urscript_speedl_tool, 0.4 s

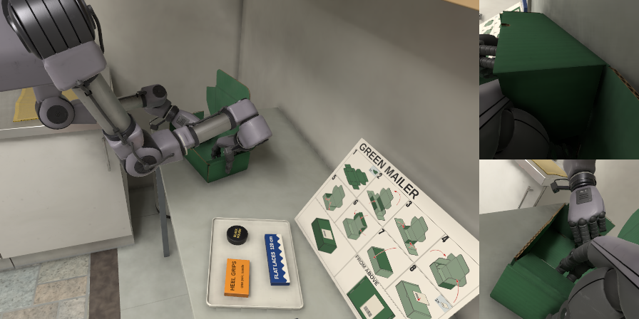R -6 676 897, -7 100 5, -56 -8 82, 54, tips 15 24 128, 25 95 126, 5 91 127, -12 43 55, -28 40 51. L -86 698 1086, 64 62 45, -57 0 82, 0, tips 16 -39 123, 21 -52 125, 5 -51 126, -12 -43 55, -28 -40 51. Base. Camera 722, 4 59 81, 100 -7 0

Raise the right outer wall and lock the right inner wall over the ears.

speedl(in_tool([0.001, 0.012, -0.030, -0.53, -0.04, 0.02]), a=5) # right
rq_move(132) # right
set_thumb([0.000, 0.004, 0.000]) # right
set_index([0.000, 0.000, 0.000]) # right
set_middle([0.000, 0.000, 0.000]) # right
set_ring([0.000, 0.000, 0.000]) # right
set_little([0.000, 0.000, 0.000]) # right
speedl(in_tool([0.000, 0.000, 0.000, 0.00, 0.00, 0.00]), a=5) # left
rq_move(255) # left
set_thumb([0.000, 0.000, 0.000]) # left
set_index([0.000, 0.000, 0.000]) # left
set_middle([0.000, 0.000, 0.000]) # left
set_ring([0.000, 0.000, 0.000]) # left
set_little([0.000, 0.000, 0.000]) # left
set_base([0.000, 0.000, 0.000])
